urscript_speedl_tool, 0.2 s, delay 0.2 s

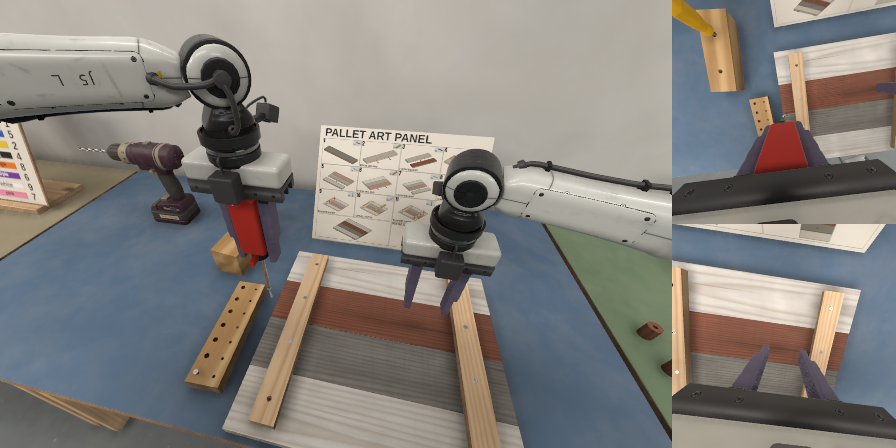R 166 428 284, 0 100 0, 98 0 -21, 54. L -126 316 310, 0 100 -1, 98 0 -21, 42. Base. Head 0 40. Camera 516, 0 64 77, 100 0 0

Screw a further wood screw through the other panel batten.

speedl(in_tool([0.000, 0.000, 0.000, 0.00, 0.00, 0.00]), a=5) # right
rq_move(147) # right
speedl(in_tool([0.182, 0.065, 0.020, 0.00, 0.00, 0.00]), a=5) # left
rq_move(191) # left
set_base([0.000, 0.000, 0.00])
set_head([0.00, 0.00])
